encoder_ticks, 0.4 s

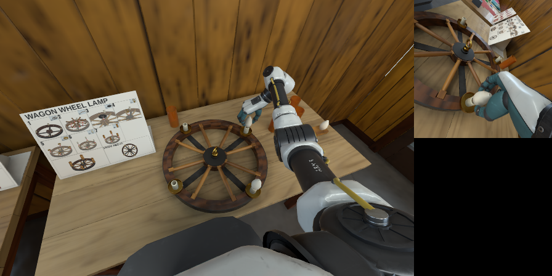R joints 49 30 47 57 -101 -92, 532 -407 915, 3 0 -100, 21 98 0, 31, tips 14 23 125, 24 68 125, 6 69 125, -10 40 66, -22 40 60. Torso joints 407. Base. Camera 69 -31 1503, 58 -21 -78, -34 -94 0
2605,2388,2584,2699,904,1002,31,14,23,125,24,68,125,6,69,125,-10,40,66,-22,40,60,407,0,0,2048

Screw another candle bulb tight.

2379,2449,2911,2738,1118,1469,27,15,25,124,23,66,125,6,63,125,-10,40,66,-22,40,60,407,0,0,2048
